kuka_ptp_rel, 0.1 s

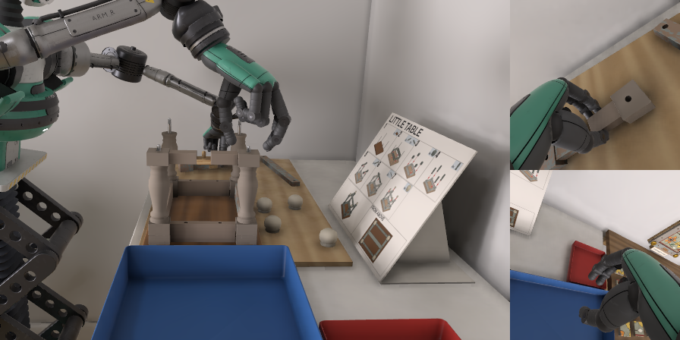R joints 101 79 -72 99 71 -81 38, 535 -440 306, 1 1 -100, 94 -34 1, 42, tips 16 19 124, 24 75 126, 7 75 126, -10 40 66, -21 39 60. L joints 90 54 -102 81 60 -95 130, 528 428 39, 0 -1 -100, 16 -99 1, 23, tips 16 -29 126, 21 -67 127, 3 -66 127, -10 -40 66, -22 -39 60. Torso joints 234. Base. Camera 464 -1143 459, 11 96 -27, 99 -10 4

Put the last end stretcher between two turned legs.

R: PTP_REL {A1 0.31, A2 -0.08, A3 0.21, A4 -0.13, A5 0.11, A6 -0.34, A7 -0.16}
R: GRIP(42.2)
L: PTP_REL {A1 2.34, A2 -0.20, A3 -0.17, A4 2.68, A5 1.26, A6 -2.69, A7 1.13}
L: GRIP(8.0)
SET_torso({t1 -2.4})
